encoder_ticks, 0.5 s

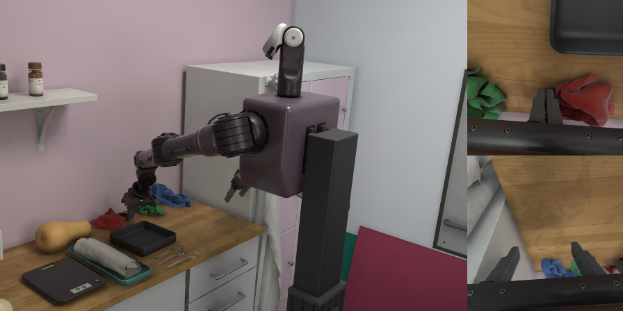R joints -24 -5 -8 132 40 -75 -39, 409 -226 1003, 50 0 -87, 0 100 -1, 80. L joints 69 -2 -99 28 -46 -15 117, 700 58 908, 43 0 -90, 0 100 1, 2. Torso joints 882. Base. Camera -764 1255 1708, 60 -75 -27, -77 -64 6
1774,1991,1954,3550,2506,1199,1609,80,2838,2029,924,2365,1528,1875,3378,2,882,0,0,2048

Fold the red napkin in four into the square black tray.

1774,1992,1954,3550,2506,1199,1609,80,2896,2098,888,2515,1495,1863,3421,3,882,0,0,2048
